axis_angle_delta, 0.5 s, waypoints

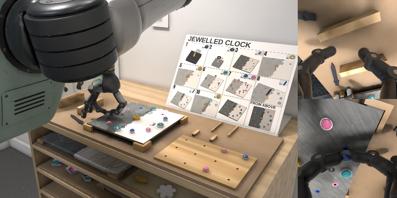R 448 85 51, 0 1 -100, -33 94 1, 11, tips 0 -17 128, 23 78 145, 0 12 130, -23 78 145. L 494 313 91, 0 0 -100, 91 -42 0, 33, tips 0 26 145, 23 -101 131, 0 -25 147, -23 -102 129. Base. Camera -210 -577 465, 75 56 -36, 59 -80 -1

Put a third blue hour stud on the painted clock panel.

right position: 0.0 -0.2 0.0; gripper: 0.0; thumb: 0.0 0.5 -0.2; index: 0.0 0.1 0.0; middle: 0.0 -0.7 -0.3; ring: 0.0 0.0 0.0
left position: 0.0 0.0 0.0; rotation: 0.95 0.22 0.24 0.1; gripper: 3.3; thumb: 0.0 0.0 0.0; index: 0.0 -0.3 -0.3; middle: 0.0 0.0 0.0; ring: 0.0 -0.1 0.0
base: 0.0 0.0 0.0
